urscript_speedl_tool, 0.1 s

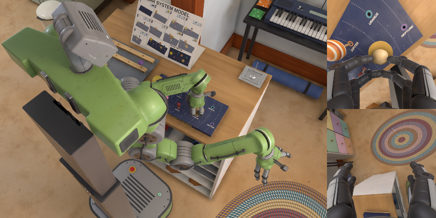R 399 1185 440, 42 91 -3, -68 29 -67, 126, tips 18 -74 147, 18 74 147, -18 74 147, -18 -74 147. L 110 1317 789, -4 100 0, 17 0 -99, 26, tips 19 18 131, 18 -24 131, -18 -6 131, -18 5 131. Base. Camera 2260, -3 85 52, 100 3 0

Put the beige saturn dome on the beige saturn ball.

speedl(in_tool([0.000, 0.000, 0.000, 0.00, 0.00, 0.00]), a=5) # right
rq_move(0) # right
set_thumb([0.000, 0.000, 0.000]) # right
set_index([0.000, 0.000, 0.000]) # right
set_middle([0.000, 0.000, 0.000]) # right
set_ring([0.000, 0.000, 0.000]) # right
speedl(in_tool([-0.002, 0.003, 0.002, 0.00, 0.00, 0.00]), a=5) # left
rq_move(232) # left
set_thumb([0.000, 0.000, 0.000]) # left
set_index([0.000, 0.000, 0.000]) # left
set_middle([0.000, 0.000, 0.000]) # left
set_ring([0.000, 0.000, 0.000]) # left
set_base([0.000, 0.000, 0.00])
